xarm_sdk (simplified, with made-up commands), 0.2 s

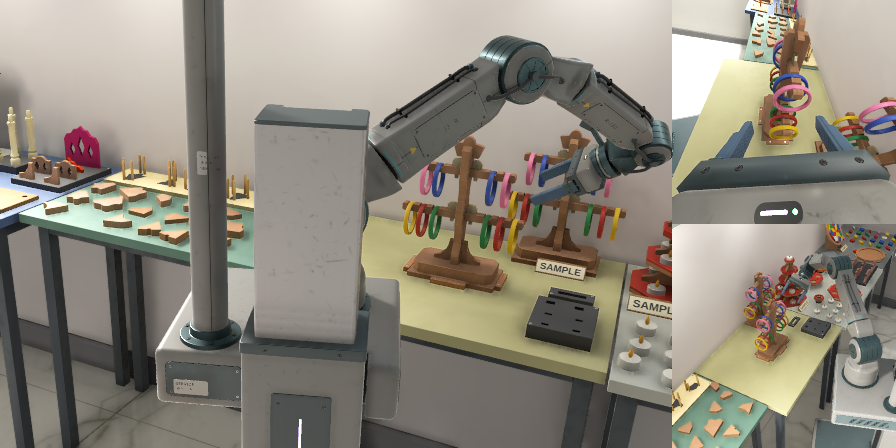R 434 -413 244, 41 73 -55, 91 -32 25, 89. Base. Camera -1018 -86 692, 93 6 -36, 8 -100 4
arm.set_servo_cartesian([434.2, -413.3, 243.9, 155.5, -52.7, 90.7])
arm.set_gripper_position(689)
base.move(0.0, 0.0, 0.0)

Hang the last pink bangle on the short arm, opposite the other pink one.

finish()
